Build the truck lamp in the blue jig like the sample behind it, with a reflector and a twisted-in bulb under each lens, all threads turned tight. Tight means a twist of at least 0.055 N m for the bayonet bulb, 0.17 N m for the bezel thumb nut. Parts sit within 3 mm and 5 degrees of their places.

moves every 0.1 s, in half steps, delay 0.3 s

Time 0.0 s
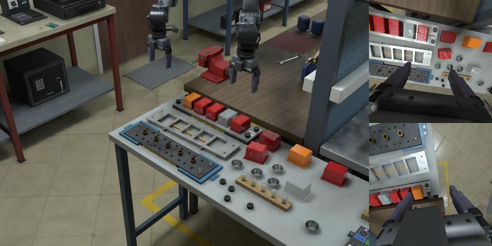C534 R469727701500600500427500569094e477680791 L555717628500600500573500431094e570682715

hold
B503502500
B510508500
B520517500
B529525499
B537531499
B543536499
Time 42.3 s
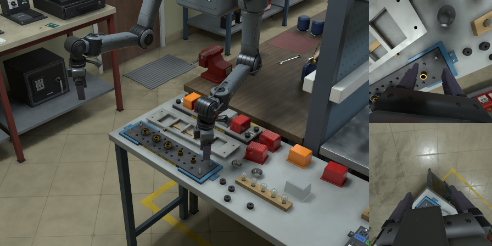C534 R387741661500600500487500599094e448704726 L522773592499600500511500401058e564712672

L603498471
L605498475
L603502478
L590520484
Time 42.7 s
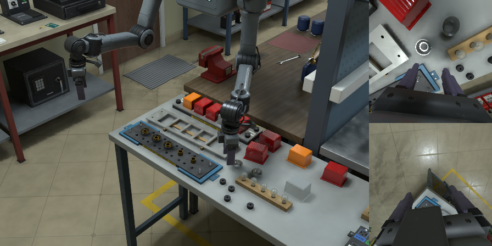C534 R387741661500600500487500599094e448704726 L545773585499600500511500401058e562712673

L570536490
L544536495
L521528499
L504516499
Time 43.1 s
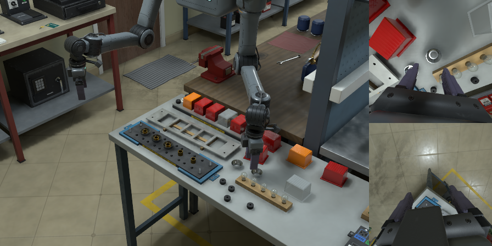C534 R387741661500600500487500599094e448704726 L564777581499600500511500401058e562712670

hold
hold
hold
L500512500
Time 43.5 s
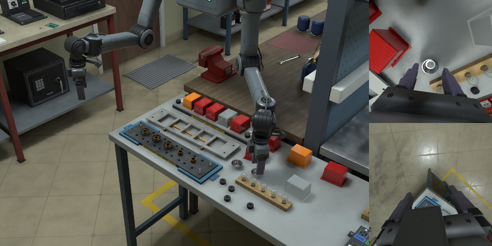C534 R387741661500600500487500599094e448704726 L567781581500600500511500401058e564712669

L500526500
L500530500
L502526499
L500516500
hold
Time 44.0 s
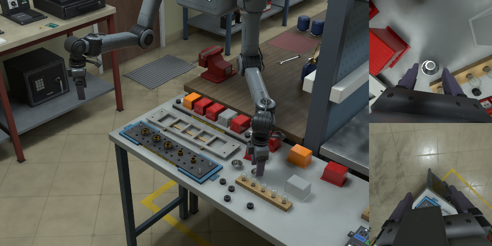C534 R387741661500600500487500599094e448704726 L567784581500600500511500401058e566712669

hold
L500500500500500500484
hold
hold
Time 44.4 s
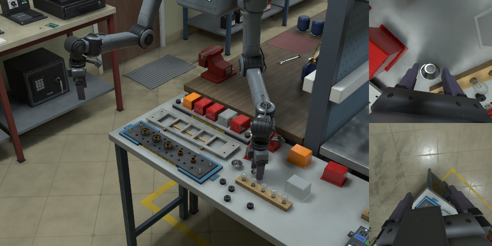C534 R387741661500600500487500599094e448704726 L567787581500600500511500401058e567712668

hold
hold
hold
hold
hold
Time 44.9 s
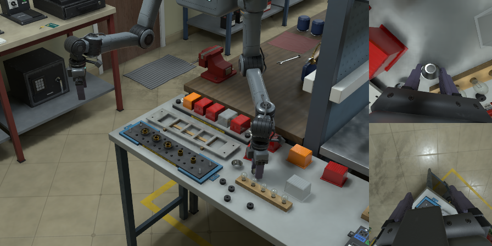C534 R387741661500600500487500599094e448704726 L567787581500600500511500401044e567712668

L500486500
L494472502
L472460511
L445454522
L420464531
L404478536
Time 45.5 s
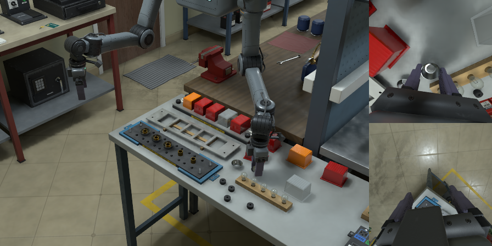C534 R388741661500600500487500599094e448704726 L565781582500600500511500401044e565712670

L398484538
L398486538
L398488538
L396492539
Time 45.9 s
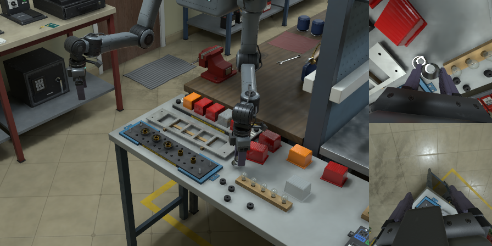C534 R387741661500600500487500599094e448704726 L545775589500600500511500401044e565711677

L396496539
L396500539
L396498539
L398498538
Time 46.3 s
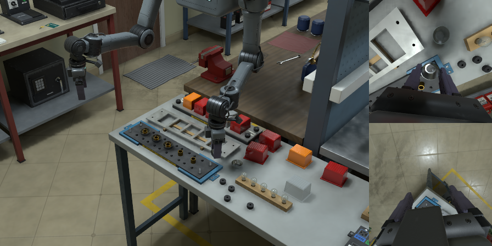C534 R387741661500600500487500599094e448704726 L522773598500600500511500401044e568711675

L406504535
L419512529
L447516520
L472518511
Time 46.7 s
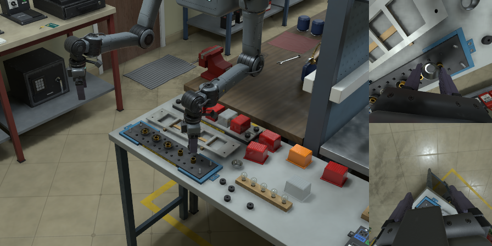C534 R387741661500600500487500599094e448704726 L500774606500600500511500401044e565712668

L491512504
L498504501
hold
hold
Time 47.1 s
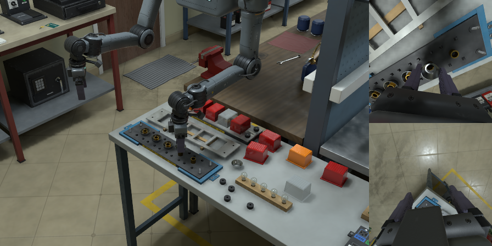C534 R387741661500600500487500599094e448704726 L492777609500600500511500401044e562712665

L500504500
L500506500
L500510500
L500512500
L500516500
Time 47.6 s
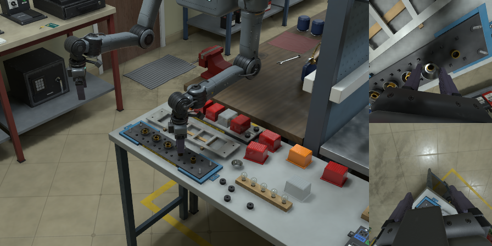C534 R387741661500600500487500599094e448704726 L492778610500600500511500401044e562712665

L500518500
L500518500
L500514500
L500508500
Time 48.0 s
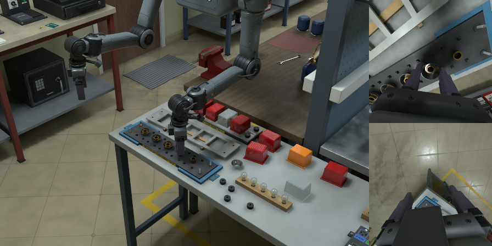C534 R387741661500600500487500599094e448704726 L492781610500600500511500401044e562712665

hold
hold
L500500500500500500508
hold
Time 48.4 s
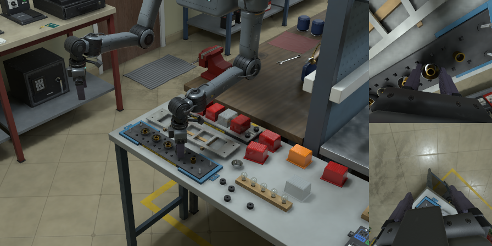C534 R387741661500600500487500599094e448704726 L492783610500600500511500401044e562712665

hold
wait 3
L500490500
L503476498500500500506
L518464495
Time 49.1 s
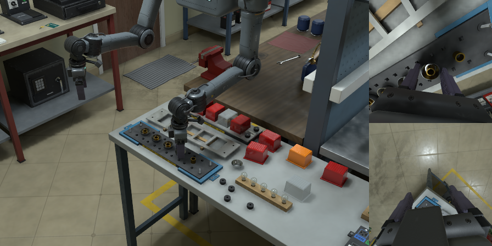C534 R387741661500600500487500599094e448704726 L492783610500600500511500401052e562712665

L538458489
L566474484
L588492478
L597502477
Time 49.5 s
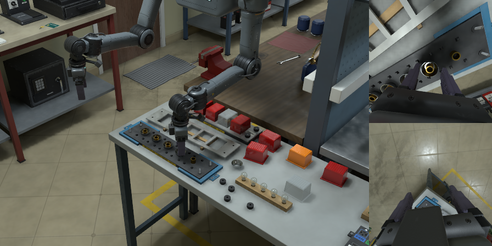C534 R387741661500600500487500599094e448704726 L494777609500600500511500401052e564712667

L598504474
L595504474
L598504474
L598504474
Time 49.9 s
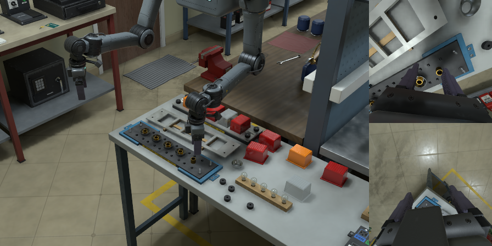C534 R388741661500600500487500599094e448704726 L514775604499600500511500401058e569711676

L596506476
L583510477
L569516481
L546520487
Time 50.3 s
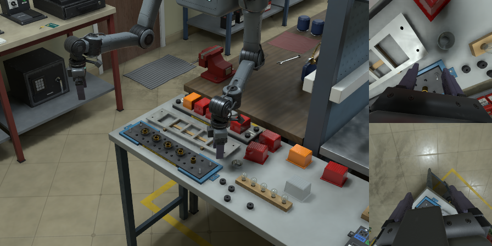C534 R387741661500600500487500599094e448704726 L535776598499600500511500401058e567710682

L523518495
L508510497
hold
hold
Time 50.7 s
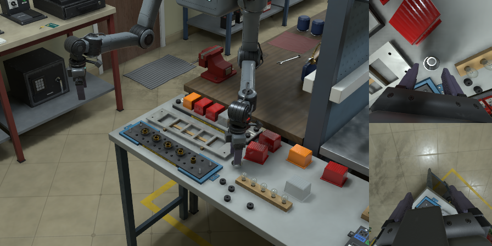C534 R388741661500600500487500599094e448704726 L548780595499600500511500401058e567711681

L500500500
L500502500
L500512500
L500524500
L502530499e503500498
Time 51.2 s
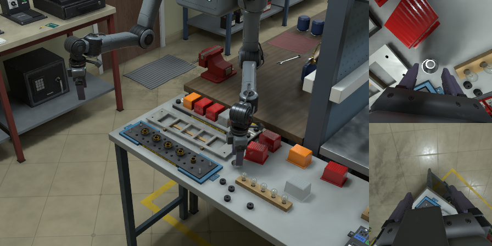C534 R387741661500600500487500599094e448704726 L549781595500600500511500401058e567711681

L501528502
L497516502
hold
L502500499
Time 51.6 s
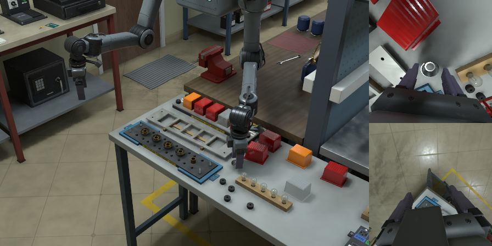C534 R387741661500600500487500599094e448704726 L549786594500600500511500401058e568711680

L500500500500500500484
hold
L500500500
hold
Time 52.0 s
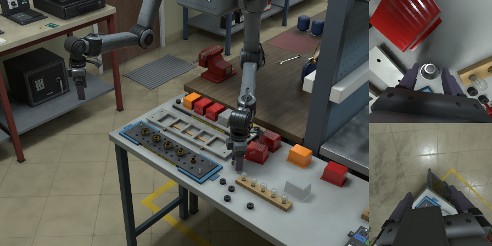C534 R387741661500600500487500599094e448704726 L549787595500600500511500401058e568711680

hold
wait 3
L500486500
L494470502
L472454501
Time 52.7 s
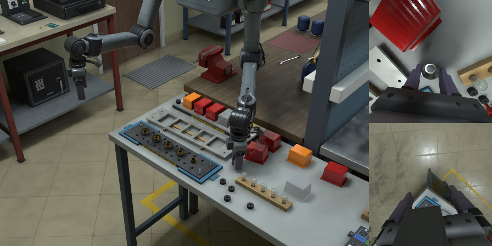C534 R387741661500600500487500599094e448704726 L549787595500600500511500401044e568711680

L444446503
L418454503
L401468505
L389484505
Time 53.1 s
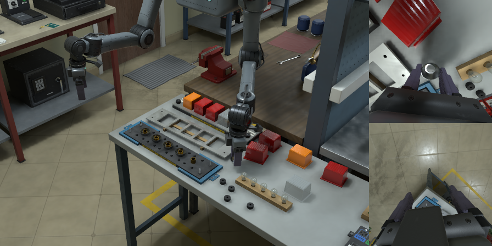C534 R388741661500600500487500599094e448704726 L545779595500600500511500401044e567711681

L389494505
L396502505
L411510506
L438516504
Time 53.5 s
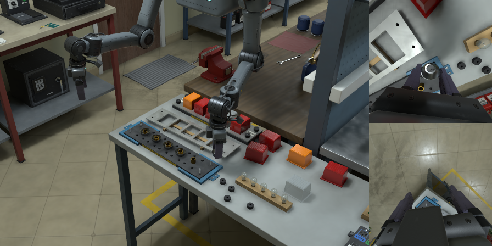C534 R387741661500600500487500599094e448704726 L522773596500600500511500401044e567712673

L468518502
L488514500
hold
hold
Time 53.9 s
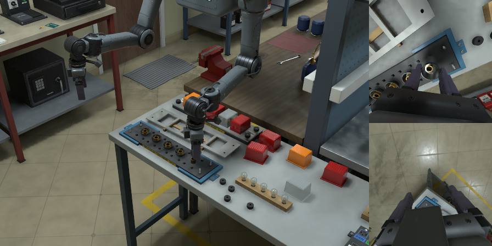C534 R387741661500600500487500599094e448704726 L506776597500600500511500401044e563712666

hold
L500502500
L500504500
L500508500
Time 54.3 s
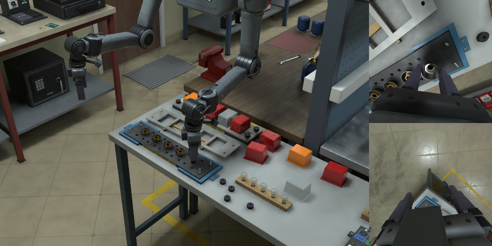C534 R387741661500600500487500599094e448704726 L505777597500600500511500401044e563712666

L500512500
L500516500
L500520500
L500518500
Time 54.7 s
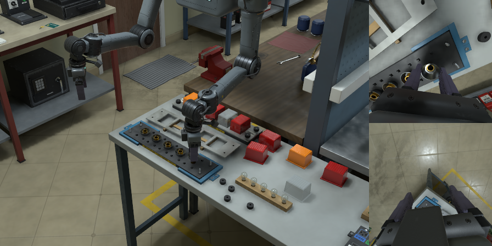C534 R387741661500600500487500599094e448704726 L505779597500600500511500401044e563712666

L500514500
L500508500
hold
hold
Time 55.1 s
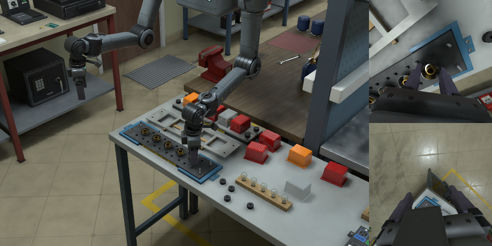C534 R387741661500600500487500599094e448704726 L505783597500600500511500401044e563712665

L500500500500500500508
hold
hold
hold
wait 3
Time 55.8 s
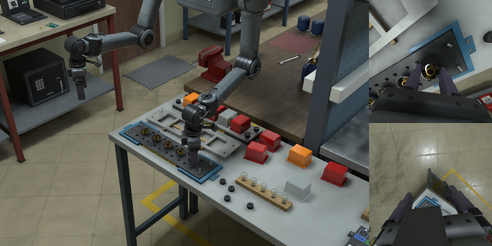C534 R387741661500600500487500599094e448704726 L505783597500600500511500401052e563712665

hold
L500486500
L506472498500500500486
L523460487500504500500
L545454473500510500500
L571464459500514500500
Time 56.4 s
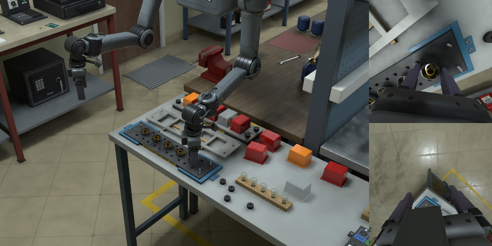C534 R387741661500600500487500599094e448704726 L505781597500600500511500401052e563712666

L588482448500518500500
L594490446500520500500
L594488443499520498500
L594488443499520498500
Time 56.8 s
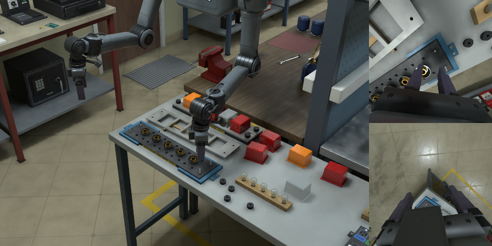C534 R387741661500600500487500599094e448704726 L517773590499600500502500400038e563712668

L593490444500520500500
L586496449500518500500
L576504455499516498500
L554512470499510498500
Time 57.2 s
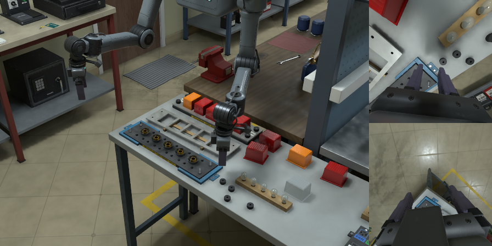C534 R387741661500600500487500599094e448704726 L538771578499600500487500401038e560712664

L528516484500504500500
L509512496500502500500
L503504498
hold
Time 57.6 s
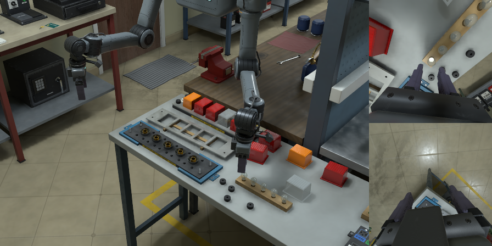C534 R388741661500600500487500599094e448704726 L552772569499600500477500403038e561712658

hold
L498508501
L498518501
L498526501
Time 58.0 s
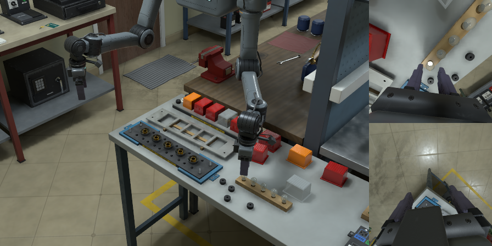C534 R387741661500600500487500599094e448704726 L553773569499600500476500403038e562712657

L500530500
L501528502
L501522502
L500512500
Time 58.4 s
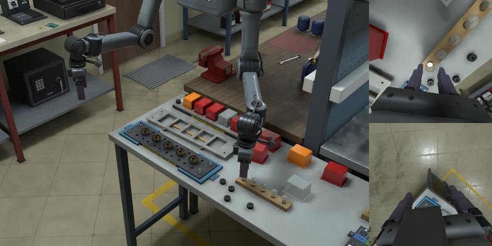C534 R387741661500600500487500599094e448704726 L552777569499600500476500403038e564712657

hold
hold
L500500500500500500485
L498500501
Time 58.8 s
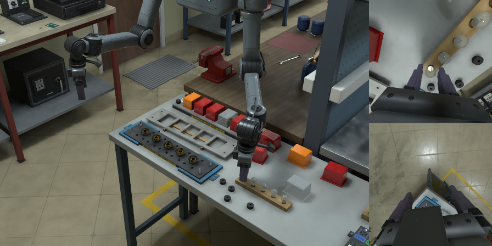C534 R387741661500600500487500599094e448704726 L553781569500600500476500403038e565711656

hold
hold
hold
hold
hold
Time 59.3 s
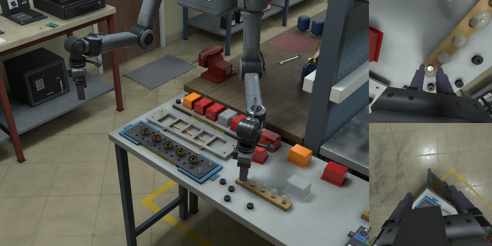C534 R387741661500600500487500599094e448704726 L553781569500600500476500403025e565711656

hold
L500488500
L500472500
L499456498
L497446502
L479444516500496500500
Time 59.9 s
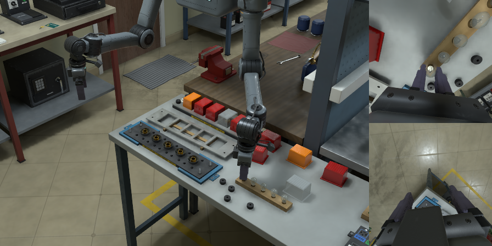C534 R387741661500600500487500599094e448704726 L553778569499600500476500403025e564712657

L457452533502490499500
L435472550502484499500
L422492560500482500500
L415504567500482500500
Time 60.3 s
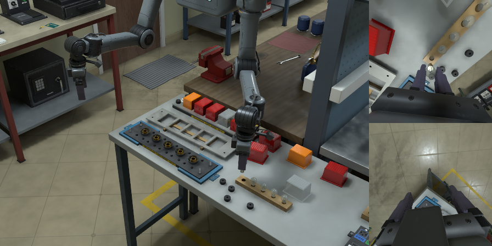C534 R387741661500600500487500599094e448704726 L548767573500600500480500402025e559712661

L415504567500480500500
L414502566500480500500
L414502566501480502500
L414504566501482502500
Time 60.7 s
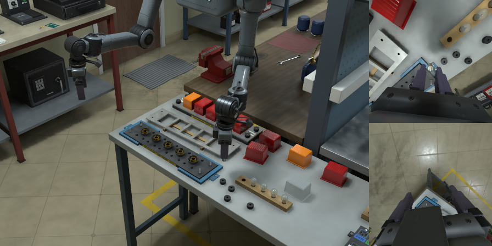C534 R387741661500600500487500599094e448704726 L530766587500600499494500400025e561712671

L414504566500482500500
L414502566500480500500
L416502565501480502500
L414502566501480502500
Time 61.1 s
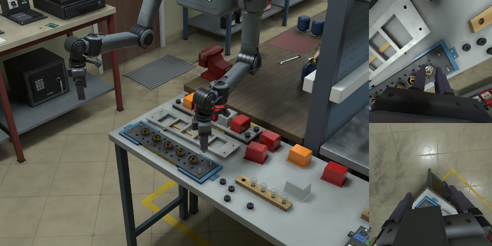C534 R387741661500600500487500599094e448704726 L510766602500600499509499400025e566712673

L414502566500480500500
L414502566500480500500
L414502566501482502500
L414502566501482502500
